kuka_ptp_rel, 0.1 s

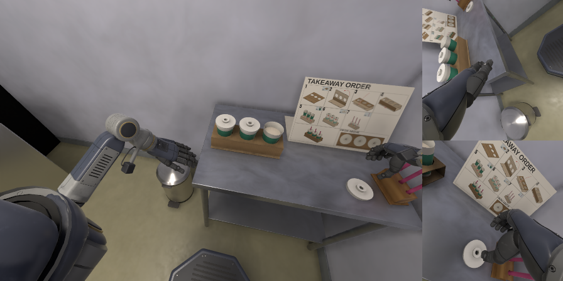R joints 80 72 -79 79 74 -60 -8, 524 -473 149, 0 0 -100, 100 5 0, 59, tips 15 9 124, 21 84 125, 4 84 125, -12 85 122, -28 87 109. L joints 76 47 -77 109 67 -90 -56, 405 250 102, 11 22 -97, -25 95 19, 29, tips 56 -104 74, 27 -143 97, 5 -153 101, -18 -145 97, -40 -123 85. Torso joints 591. Base. Camera 108 16 648, 63 14 -77, 21 -98 0

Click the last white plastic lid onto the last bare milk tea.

R: PTP_REL {A1 0.32, A2 -2.00, A3 -0.95, A4 -2.14, A5 -0.49, A6 2.02, A7 -2.07}
